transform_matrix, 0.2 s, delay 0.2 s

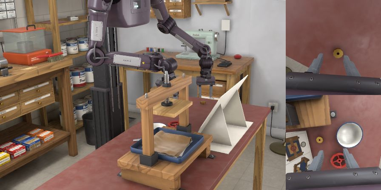R 340 -91 883, 0 0 -100, -100 0 0, 50. L 306 453 780, 0 0 -100, -87 -50 0, 53. Base. Camera 1127 -1569 1476, -51 81 -30, 85 52 -4
right matrix: 0.000 -1.000 0.001 0.340 -1.000 0.000 -0.001 -0.091 0.001 -0.001 -1.000 0.883; gripper: 0.050
left matrix: 0.499 -0.867 0.003 0.306 -0.867 -0.499 0.001 0.453 0.001 -0.003 -1.000 0.780; gripper: 0.053
base: 0.000 0.000 0.000

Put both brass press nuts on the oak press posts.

right matrix: 0.007 -1.000 0.001 0.373 -1.000 -0.007 -0.003 -0.092 0.003 -0.001 -1.000 0.832
left matrix: 0.499 -0.866 0.003 0.306 -0.866 -0.499 0.001 0.453 0.000 -0.003 -1.000 0.780
